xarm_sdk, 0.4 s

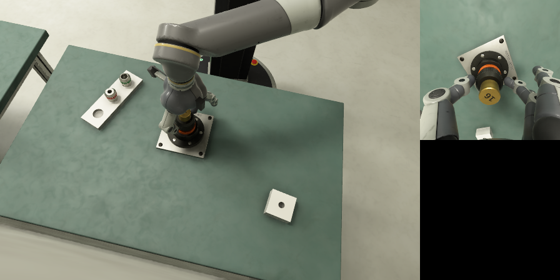R 576 -197 94, 0 0 -100, -79 61 0, 62, tips 0 -44 176, 30 97 176, 0 41 178, -30 97 175. Camera 934 -148 765, -40 3 -92, -2 100 5
arm.set_servo_cartesian([575.9, -197.0, 94.5, 179.9, 0.0, -127.7])
arm.set_gripper_position(347)
arm.move_thumb(0.0, -44.4, 175.9)
arm.move_index(30.3, 97.1, 175.5)
arm.move_middle(0.0, 41.0, 178.1)
arm.move_ring(-30.3, 97.1, 175.5)

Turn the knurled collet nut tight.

arm.set_servo_cartesian([575.7, -197.3, 94.9, 179.9, 0.1, -78.6])
arm.set_gripper_position(354)
arm.move_thumb(0.0, -45.3, 175.9)
arm.move_index(30.3, 123.0, 157.7)
arm.move_middle(0.0, 41.7, 178.2)
arm.move_ring(-30.3, 123.8, 157.8)
